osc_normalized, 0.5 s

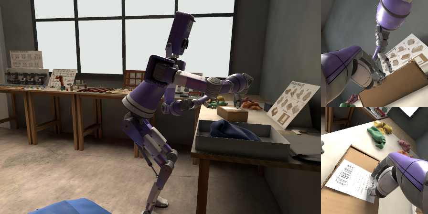R 562 104 884, 0 0 -100, -12 99 0, 30, tips 15 24 124, 21 69 125, 4 69 125, -12 70 122. L 417 59 890, 85 27 -46, -44 -14 -89, 20, tips 15 -29 124, 24 -64 125, 7 -64 125, -10 -40 66. Base. Camera 353 -1458 1165, -21 96 -20, 97 22 2

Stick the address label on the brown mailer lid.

[0.014, 0.004, 0.009, 0.000, 0.000, 0.000, 0.29, 0.000, 0.000, 0.000, 0.000, 0.000, 0.000, -0.006, 0.004, 0.000, 0.000, 0.000, 0.000, 0.048, 0.015, -0.270, -0.093, 0.283, 0.001, 0.59, 0.000, 0.000, 0.000, 0.000, 0.000, 0.000, 0.000, 0.000, 0.000, 0.000, 0.000, 0.000, 0.000, 0.000, 0.000]
